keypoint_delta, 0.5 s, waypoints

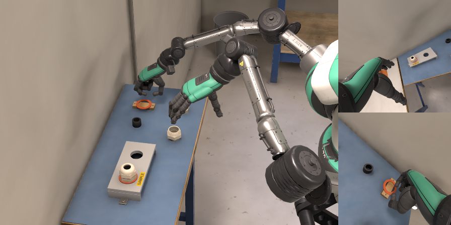R -101 1195 1647, 0 100 -1, -100 0 8, 10, tips 17 29 107, 18 64 108, 6 43 75, -10 40 66, -22 39 60. L 47 898 1156, 0 100 0, 100 0 1, 96, tips 15 12 123, 21 -106 124, 4 -106 125, -13 -107 122, -28 -104 102. Camera 1243, -2 61 79, 100 3 0

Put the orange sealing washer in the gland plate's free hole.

R500539498504500502495499502t500500500i500500500m500500500r500500501l500500500 L500500500
